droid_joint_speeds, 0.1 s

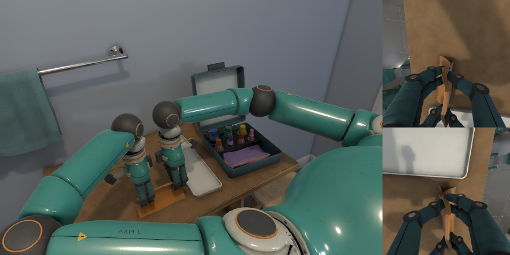R joints 134 11 -70 68 94 -97 -91, 449 186 55, -1 0 -100, -100 4 1, 0, tips 0 -7 144, 12 7 145, -12 6 145. L joints 117 95 -70 121 -75 91 52, 453 289 54, -1 -1 -100, 100 -4 -1, 0, tips 0 7 143, 12 -7 145, -12 -7 145. Torso joints 267. Camera -40 427 593, 71 -45 -54, -56 -83 -5

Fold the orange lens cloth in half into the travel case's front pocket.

[0.11, 0.19, 0.10, 0.27, 0.01, -0.11, 0.21, 1.00, 0.000, 0.000, 0.000, 0.000, -0.016, -0.006, 0.000, 0.000, 0.000, 0.17, -0.06, 0.16, 0.05, 0.07, 0.15, 0.18, 1.00, 0.000, 0.000, 0.000, 0.000, 0.000, 0.000, 0.000, 0.000, 0.000, 0.000]
